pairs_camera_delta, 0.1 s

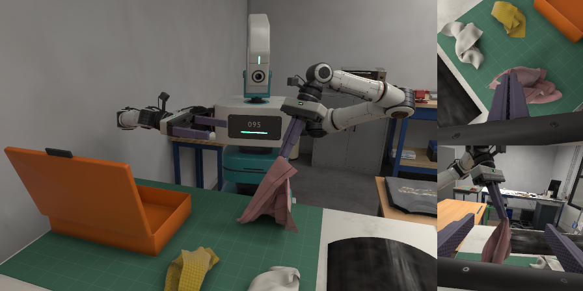R -11 -51 1003, 91 16 -38, -42 32 -85, 126. L 197 22 953, -40 92 1, -61 -27 74, 2. Base. Camera 629, -1 -94 -34

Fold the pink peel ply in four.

R: position x=+0 y=+0 z=+0 | L: position x=-4 y=-33 z=-12 rotation rx=-3.2 ry=+1.7 rz=+5.6 grip=+4 | base forward=+0 left=+0 turn_left=+0.0
